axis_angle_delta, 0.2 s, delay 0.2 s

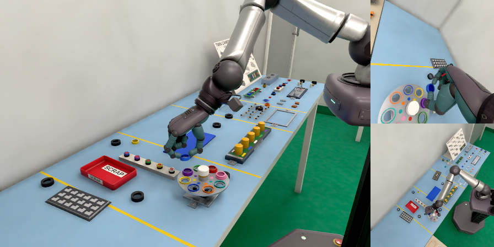R 553 305 123, 3 2 -100, 86 51 4, 11, tips 18 28 107, 18 63 108, 6 44 68, -10 41 60, -21 41 54. Base. Camera 420 962 517, 18 -90 -41, -98 -19 0

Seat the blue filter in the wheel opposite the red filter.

position: -2.9 3.3 -4.8; rotation: -0.02 0.02 1.00 3.5; gripper: 0.8; thumb: 0.0 0.1 -0.1; index: 0.0 -0.3 -0.1; middle: 0.0 0.0 0.0; ring: 0.0 0.0 0.0; little: 0.1 0.0 0.0
